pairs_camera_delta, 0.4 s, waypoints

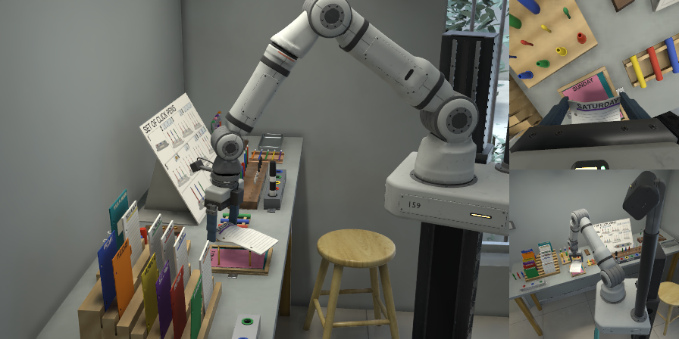R -79 146 1675, -7 93 35, 46 -28 84, 94. Base. Camera 1531, 0 -95 -32

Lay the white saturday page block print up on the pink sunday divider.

position x=-5 y=+3 z=-4 rotation rx=-1.3 ry=-3.8 rz=-0.7 grip=-1 | base forward=+0 left=+0 turn_left=+0.0
